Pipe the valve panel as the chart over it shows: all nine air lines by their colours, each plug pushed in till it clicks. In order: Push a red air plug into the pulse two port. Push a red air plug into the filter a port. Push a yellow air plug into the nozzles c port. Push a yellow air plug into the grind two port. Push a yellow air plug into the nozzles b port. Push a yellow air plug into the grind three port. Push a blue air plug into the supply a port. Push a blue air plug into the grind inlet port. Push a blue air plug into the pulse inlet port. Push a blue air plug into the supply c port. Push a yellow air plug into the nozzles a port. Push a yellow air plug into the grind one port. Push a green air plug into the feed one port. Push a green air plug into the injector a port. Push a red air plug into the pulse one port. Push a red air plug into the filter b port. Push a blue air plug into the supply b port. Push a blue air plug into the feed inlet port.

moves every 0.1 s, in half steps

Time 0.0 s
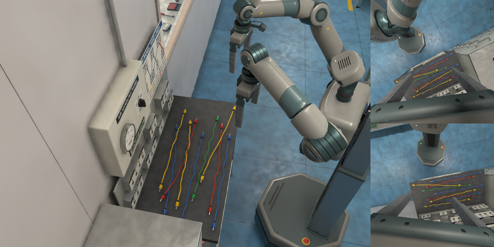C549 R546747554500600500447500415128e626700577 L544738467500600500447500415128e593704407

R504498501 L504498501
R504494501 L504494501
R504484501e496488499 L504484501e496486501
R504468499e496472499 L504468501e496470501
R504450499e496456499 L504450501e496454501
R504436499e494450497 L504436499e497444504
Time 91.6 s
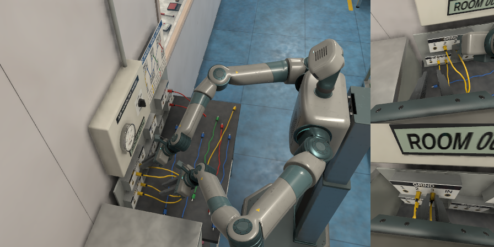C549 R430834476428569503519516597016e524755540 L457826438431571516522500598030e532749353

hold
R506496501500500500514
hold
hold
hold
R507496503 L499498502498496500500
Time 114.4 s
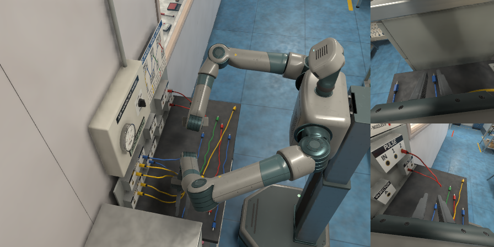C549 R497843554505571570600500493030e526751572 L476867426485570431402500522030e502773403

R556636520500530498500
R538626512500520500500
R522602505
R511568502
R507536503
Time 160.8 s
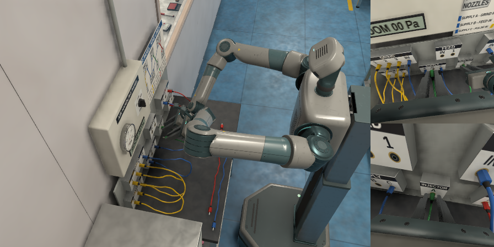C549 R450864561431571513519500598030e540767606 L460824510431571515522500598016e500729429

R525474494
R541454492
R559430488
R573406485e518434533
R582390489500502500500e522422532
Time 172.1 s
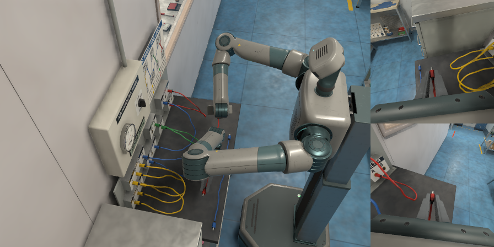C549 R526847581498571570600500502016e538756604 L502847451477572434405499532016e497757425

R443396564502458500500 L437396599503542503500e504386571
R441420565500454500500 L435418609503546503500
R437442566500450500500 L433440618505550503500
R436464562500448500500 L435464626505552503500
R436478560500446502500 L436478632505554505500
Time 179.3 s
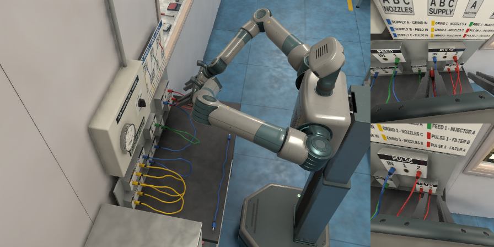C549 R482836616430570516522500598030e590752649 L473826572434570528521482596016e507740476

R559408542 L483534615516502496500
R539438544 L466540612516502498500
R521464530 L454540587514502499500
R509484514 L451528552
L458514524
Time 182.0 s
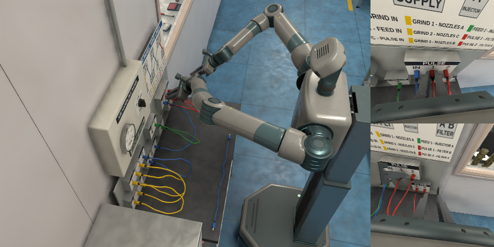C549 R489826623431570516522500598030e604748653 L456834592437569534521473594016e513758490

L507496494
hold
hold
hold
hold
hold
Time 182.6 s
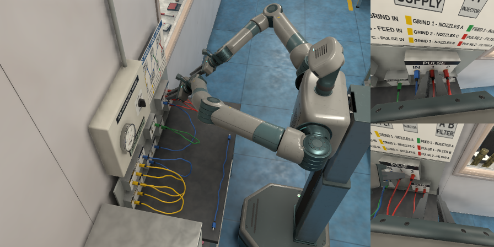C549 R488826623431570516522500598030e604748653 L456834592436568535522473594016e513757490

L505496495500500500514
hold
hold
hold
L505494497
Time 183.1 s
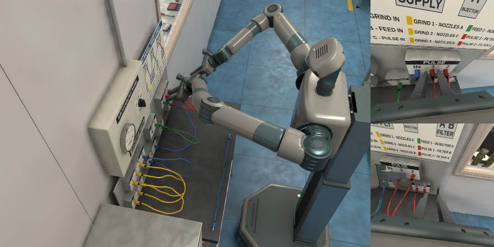C549 R489826623431570516522500598030e604748653 L456834592436568535522473594030e513757490

L511490493
L521478483500498500500
L534466468500496500500
R503496495500502500500 L540462442498490500500
R504498493500506500500 L537470409498482499500
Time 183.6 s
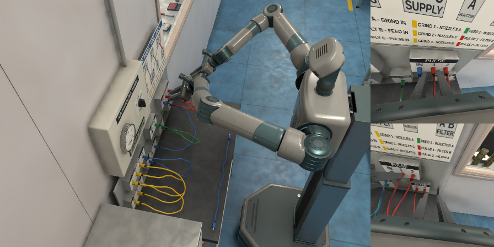C549 R489826623431570516522500597030e604748653 L461830588435568533520473594030e511752486

R509502486500514500500 L527488377495474497500e473464445
R515508474500526500500 L518504354495466495500e472472441
R522512464502536500500 L514516341493462496500e473480438
R530514454502544500500 L513520335493460496500e476484440
R538518450502548500500 L517522334493458496500
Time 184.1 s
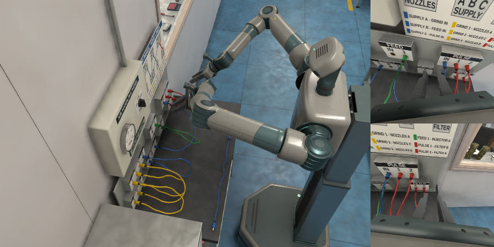C549 R492828618435571527539500592030e596749651 L465830562431570517499476597030e505745473

R543516447500552502500 L519522333493458496500
R547518444500552502500 L523520334491458496500
R552518441500552500500 L527520334491458496500
R555518436502552500500 L532518335491458496500e485498442
R560518433502552500500 L534518336493458496500
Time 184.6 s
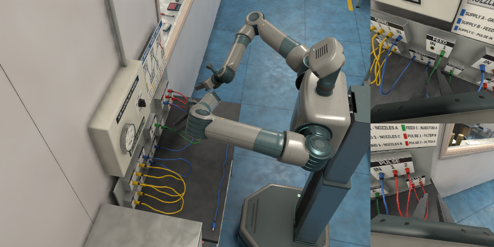C549 R501832608448571548568501573030e577754642 L469834530431573495472481594030e501744460

R563518428502552500500 L538518337493458496500
R567518425502552500500e393530420 L542518336492458494500
R570518420501552498500e391516408 L547518337490458494500
R573518415501552498500e390504398 L549516339491458496500
R576518411501552498500e389490386 L553516340491456496500
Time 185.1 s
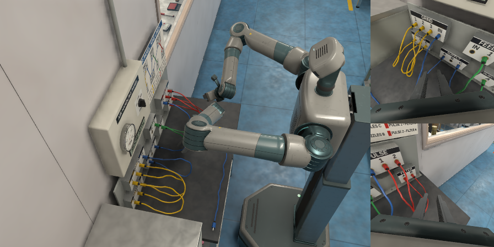C549 R513836593468571563589501545030e556759627 L477838498438574473447486584030e498745446

R577518406502552500500e394480377 L556514341491456496500
R579520400502552500500 L558514343493456496500
R582526395500554500500 L562514344493458496500
R582544393500552498500 L564514352493460496500
R577562396500550498500e423488356 L565512362491462496500
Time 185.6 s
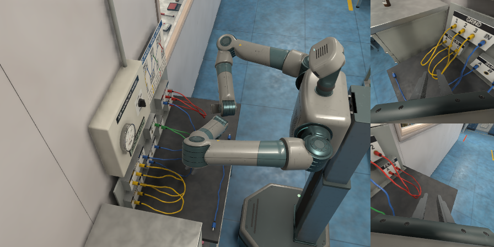C549 R529842573492571570599501511030e539762604 L488841468450574455425490566030e497748430

R572584403500544498500e429480346 L561508375491464496500e504518429
R563598409500542500500e443506361 L558508386493466496500e506514435
R557604417500538500500 L560514386493466496500
R549606429498532500500 L568528384493464496500
R535586449498522500500 L571550383493462496500
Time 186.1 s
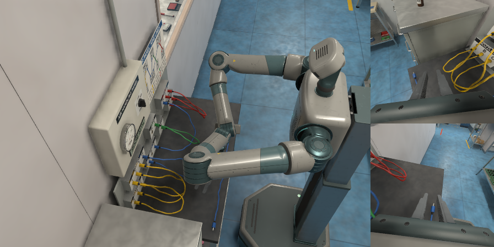C549 R541861555512570570599500483030e529768579 L499844444465573441412495547030e498752416

R524556470 L571572389493464496500
R511528485 L566592396493466496500
L561608408495470497500
L551602427496474499500
L536578451498482499500e512556481
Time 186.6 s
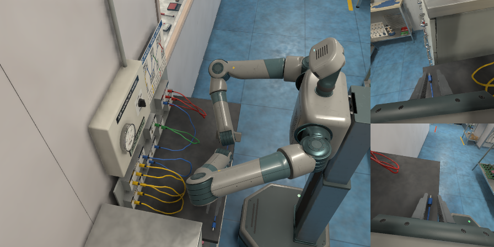C549 R543868551516570569598500478030e529775576 L512862424481571432403499526030e501767403

L522548472
hold
hold
hold
hold
hold
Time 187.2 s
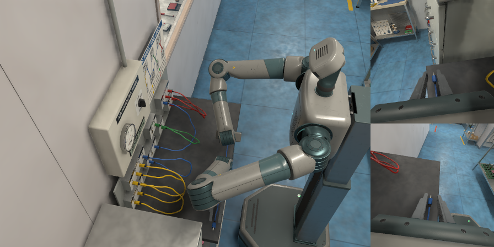C549 R543868551516571569598500478030e529775576 L514868420484571431402500522030e502771402

hold
R502500501 L501498504
R503500503 L501498506
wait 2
L503498503
hold
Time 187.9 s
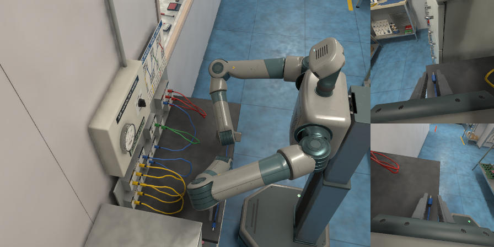C549 R543868551516571569598500478030e529775576 L514868421484571431402500522030e502771403

hold
R502510501 L500508502
R502522501 L500522500
R500542502 L500540500498498500500
R499552504 L500552500
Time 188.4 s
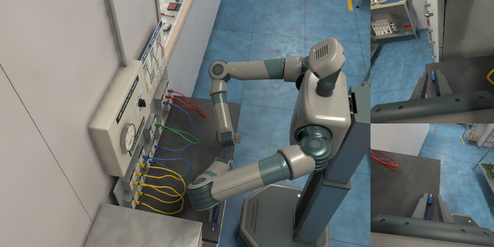C549 R543872552516571569598500478030e529777576 L514872421485570430402500521030e502773403

R501554504 L500552500500498500500
R501546504 L500542500
R502530501 L500526502
hold
hold
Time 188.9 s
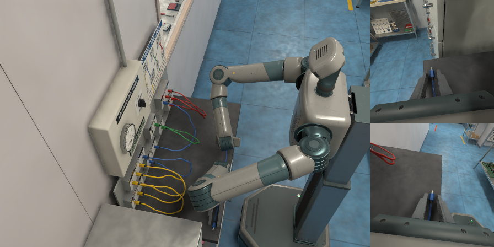C549 R543880552516571569598500478030e530783575 L514879421485570430402500521030e503779405

hold
hold
R500498502500500500470 L502498501500500500470
hold
hold
hold
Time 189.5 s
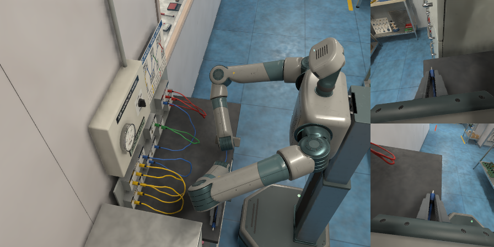C549 R543880552516571569598500478016e530783575 L514879421485570431402500521016e503779405

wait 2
R500484500 L500482502
R498464500 L499464502
R492430502 L489428507500502500500
R486398503500498500500e488420519 L480398513498504500500
R473378508500492500500e488400521 L467376524498512500500e485404499
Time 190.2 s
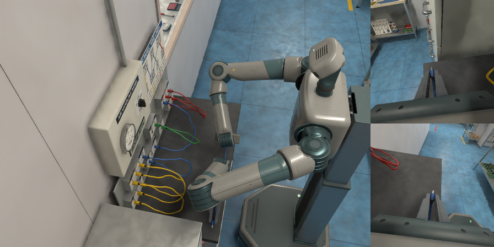C549 R541871552515571569598500478016e529777577 L512871422485571431402500522016e502773403

R459368518500486500500e490382521 L454368533498520500500
R442366526500476500500 L441366546498530500500
R428368533502468500500e500352508 L431370555498536500500
R416372536502460500500e508354515 L423376565498542500500
R408382538502456500500e516364517 L420386572498546500500
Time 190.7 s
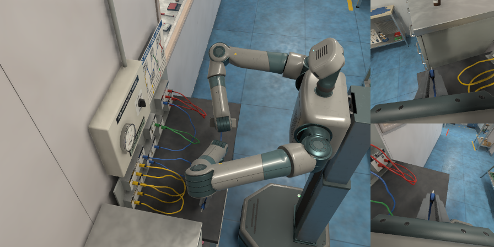C549 R529845557504571570600500495016e528751580 L500846430472571435408500540016e500752406

R405406534500452500500 L420412580500550500500
R405436532500450500500 L425440585500552500500
R406460528500448502500 L429464590500552500500
R409474523500448502500 L433478591500552500500
R412480518500446502500e520480541 L438486594500552502500
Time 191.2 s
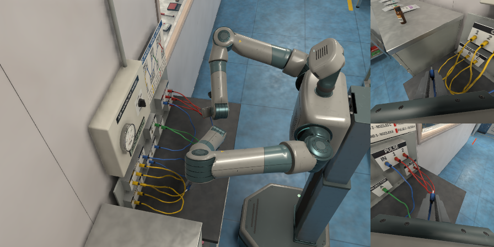C549 R510832563480571568596500529016e532735586 L485834447452571448428501569016e500740413

R414482512500446502500e520482543 L442488597500552502500
R417484507500448502500e520484541 L448490602500552502500
R420484502500448502500 L453490605500554500500
R423484497500448500500 L457490608502554500500
R426484492498446500500e525492548 L462490609502554500500
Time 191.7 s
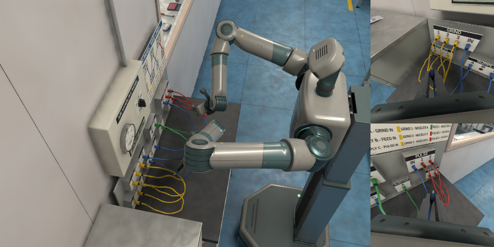C549 R493829564457571556580500561016e536731593 L474832467437570468456501590016e499737420

R429484488498446500500e526496549 L466490610502552500500
R433484487499448502500e526498551 L471490613502552500500
R438484481499448502500e528514559 L475492615500552500500
R442484479500448502500e531516563 L479496616500554502500
R447484475500448500500 L478512616502554500500
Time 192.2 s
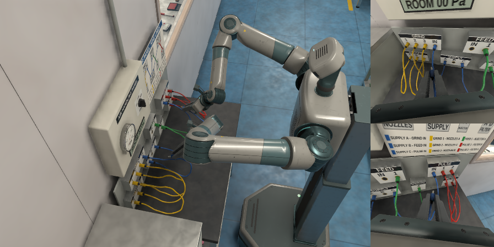C549 R480827561440571537553500585016e541731603 L467831489430571493491501600016e499734427

R451482474500448502500 L475532615502552500500e492538520
R461484474498454500500 L464562601502544500500e487574515
R470486478498462500500 L458588584502534500500e486594518
R482492484498474500500 L452608558502522501500e488602519
R490494490500484500500 L449616536502514501500e490616510
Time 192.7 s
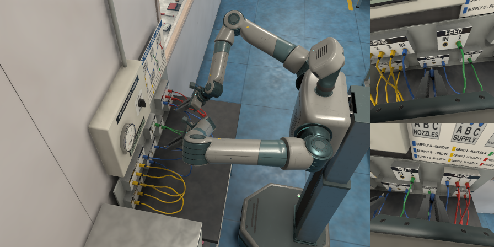C549 R472824557432571518526500597016e547730610 L460843509431571513519501598016e497746432

L445614521e496620501
L443606513e500610508
L444584507e503584512
L448558508
L464530504
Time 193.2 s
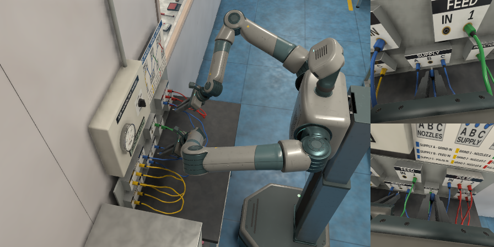C549 R471824556431571516522500597016e547730611 L448862513431571515522500598016e497764434

L480514503
hold
hold
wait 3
L501498496
R503498497
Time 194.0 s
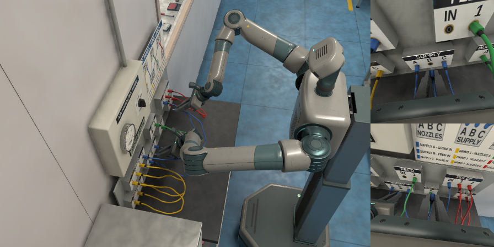C549 R471824556431571516523500597016e547730611 L445864513431571515522500598016e497766434

hold
hold
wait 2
L496496499
L488496501
L478496503
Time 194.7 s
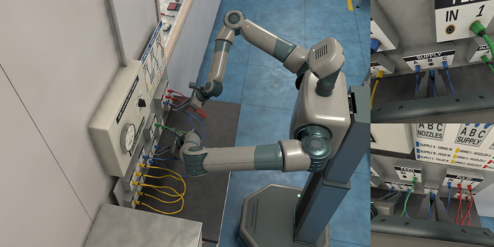C549 R471824556431571516523500597016e547730611 L445864513431571515522500598016e497766434

L472496504
L470496505
L470496505
L470496505
L470498505
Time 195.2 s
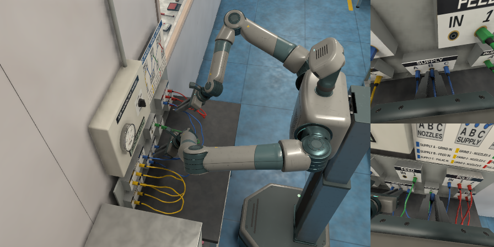C549 R471824556431571516523500597016e547730611 L440864514432571515522500598016e497766436

L474498504
hold
hold
L488498501
L498498499
L505496497
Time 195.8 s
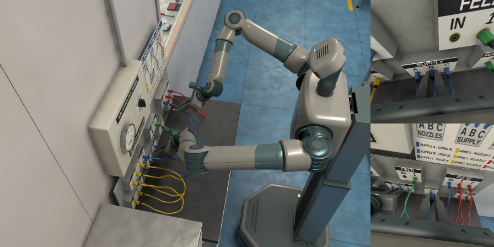C549 R471824556431571516523500597016e547730611 L438864514432572515522500598016e497766436

L507496496
hold
hold
hold
hold
hold
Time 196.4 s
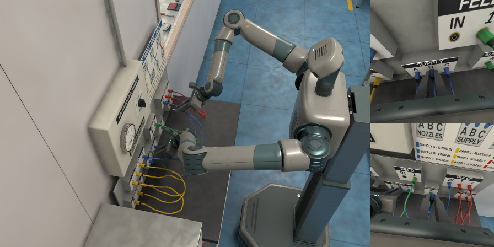C549 R471824556431571516523500597016e547730611 L439864514431571515522500598016e497766435

L506496499500500500514
hold
hold
L503498497
L505496497
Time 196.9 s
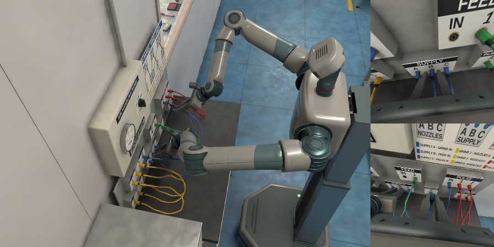C549 R471824556431571516523500597016e547730611 L439864514431571515522500598030e497766435

L509492496
L521476493
L537458491
L555436487
L570414484
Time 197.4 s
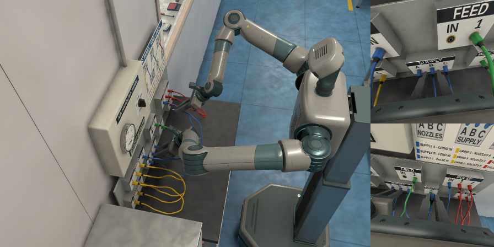C549 R471824556431571516523500597016e547730611 L444859513431571516522500598030e497762433

R501498494 L577398480e500422473
R499498488 L580386471e503414469
R493500471 L580384457
R486502450500498502500 L577390435
R476504421 L572402412
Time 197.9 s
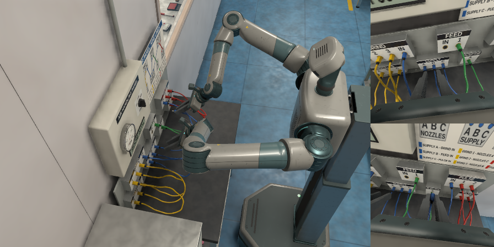C549 R470824553431571516522500597016e544730608 L459837507431571516522500598030e497746424

R465508395500496502500 L563418391
R452516380 L549440390
R441528376500496500500 L533464410500498498500
R430536393 L519482440
R425542423 L509492469
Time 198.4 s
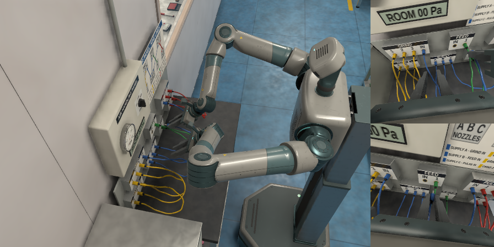C549 R460829531431571515521499598016e533736589 L468826488431571516522499598030e502737405

R428534455
R443524482
R461510499499498502500
hold
R493498504
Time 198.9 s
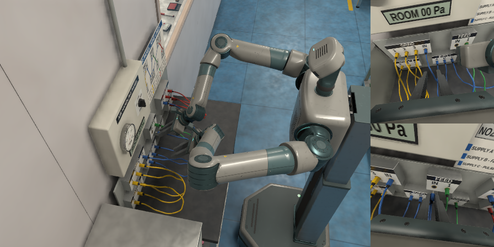C549 R449834526430570514520500598016e529742581 L468826487431571515521500598030e502737403

hold
hold
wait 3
R503498503 L503498503
hold
L503498503
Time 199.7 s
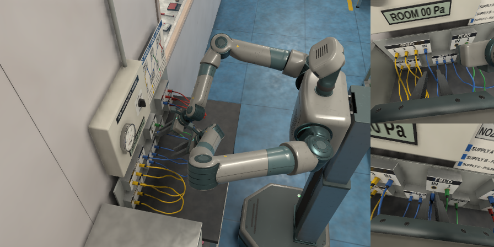C549 R448834526430570514520500598016e529742581 L468826487431571515521500598030e502737403

hold
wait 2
R497498503
R489500507500498498500
R479500509
R473500508
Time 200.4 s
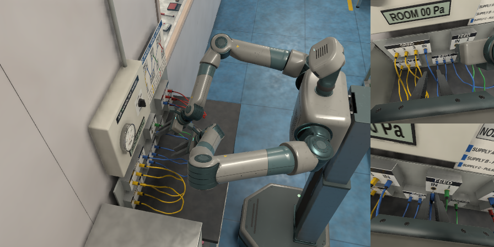C549 R447834527431571513519500598016e529742581 L468826487431571515521500598030e502737404

R469498509498498500500e498502492
R471498507e498502490
R471498509e498504492
R471498509e496510491 L502498501
R473498508e497512495
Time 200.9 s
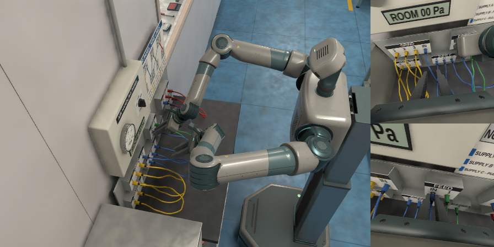C549 R442834528431572512518501598016e529742580 L469826487431571515521500598030e503737403

hold
R485498506
R489498505
R497498503
R506498501
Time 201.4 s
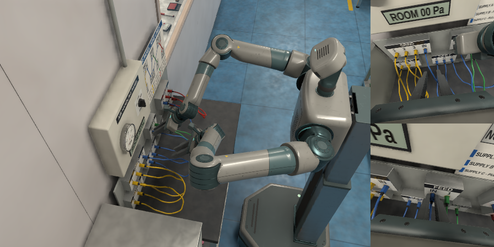C549 R441834528432572512518501598016e529743580 L469826487431571515521500598030e502737404

R508498500
hold
hold
hold
hold
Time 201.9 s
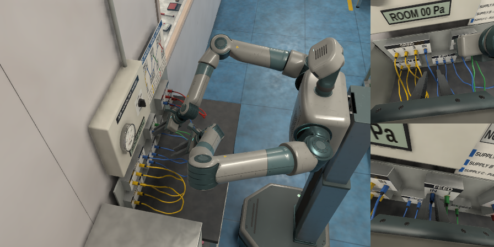C549 R441834528430571512518501598016e529743581 L468826487431571515521500598030e502737404

hold
R506498501500500500514
hold
hold
R502496501
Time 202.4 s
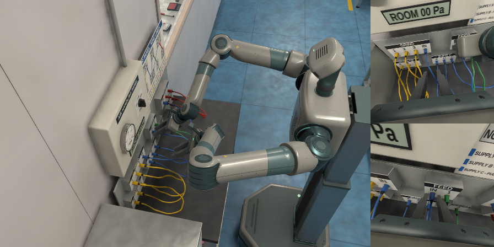C549 R442834528430571512518501598030e529743581 L468826487431571515521500598030e502737404

R504494501 L502498491500498500500
R512488499 L502500475500492500500
R527474500 L503498444500482500500
R546460506500502500500 L505498406499470502500e513502458
R567456525500506500500 L507498371499460502500e521502438
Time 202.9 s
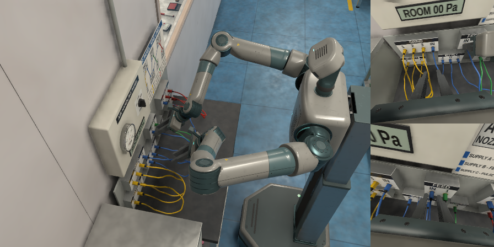C549 R446830528430571513519501598030e530740582 L468826477430571508511500599030e504737400

R582462555502512500500 L513498351499454502500
R592472586502518500500 L515496345500450500500e533524412
R595484609501524498500 L520496346500450500500e538540407
R596492623500526498500 L520498364498456500500
R598498629500528498500e546488582 L519498395498466500500
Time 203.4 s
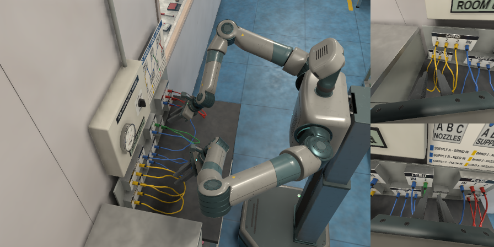C549 R464826546433571522531500595030e537733596 L471826448431571486480500598030e510742382

R600500631500528500500e550490585 L515498431498478500500
R600500631502528500500e555494588
R602500628502528500500e562522599 L507498486498494500500
R604500628502528500500e569530603 L503498497
R605500628502528500500e574526600
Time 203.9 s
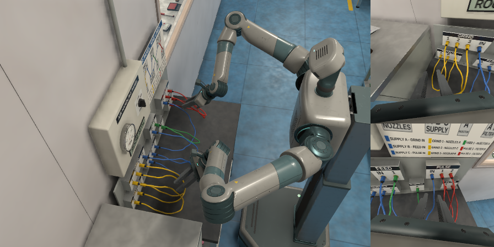C549 R483826571438571534548500588030e549734615 L473826441432571480472500596030e513743378

R605500626500528500500e582532598
R605498624500528500500e590538598
R606498619500528500500
R595498607502524500500
R577500585501520498500
